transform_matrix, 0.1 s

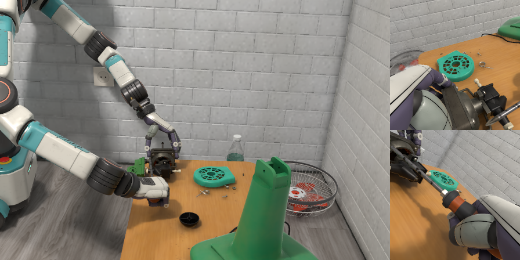R 555 -527 282, 23 17 -96, 93 26 27, 0, tips 36 78 80, 20 31 75, 6 29 74, -8 26 69, -19 28 64. L 593 -307 330, -13 -46 -88, -98 16 7, 73, tips 16 -8 123, 21 -97 121, 4 -95 123, -12 -94 120, -28 -91 104. Camera 434 -1469 951, 20 89 -41, 98 -20 4
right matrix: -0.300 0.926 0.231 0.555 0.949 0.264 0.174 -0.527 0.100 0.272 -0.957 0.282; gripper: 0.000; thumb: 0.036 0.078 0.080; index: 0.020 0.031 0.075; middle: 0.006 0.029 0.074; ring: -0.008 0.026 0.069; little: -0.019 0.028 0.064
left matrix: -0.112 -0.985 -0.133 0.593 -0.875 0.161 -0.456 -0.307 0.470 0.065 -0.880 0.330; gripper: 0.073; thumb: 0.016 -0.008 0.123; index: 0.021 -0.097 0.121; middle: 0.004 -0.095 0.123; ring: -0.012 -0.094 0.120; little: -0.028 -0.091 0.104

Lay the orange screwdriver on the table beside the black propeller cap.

right matrix: -0.242 0.968 -0.061 0.539 0.943 0.249 0.219 -0.526 0.227 -0.005 -0.974 0.280; thumb: 0.034 0.080 0.076; index: 0.020 0.030 0.065; ring: -0.009 0.026 0.068; little: -0.018 0.028 0.065
left matrix: -0.110 -0.985 -0.136 0.591 -0.878 0.160 -0.452 -0.307 0.466 0.070 -0.882 0.325; gripper: 0.058; thumb: 0.016 -0.054 0.109; index: 0.020 -0.070 0.123; middle: 0.004 -0.078 0.122; ring: -0.012 -0.088 0.121
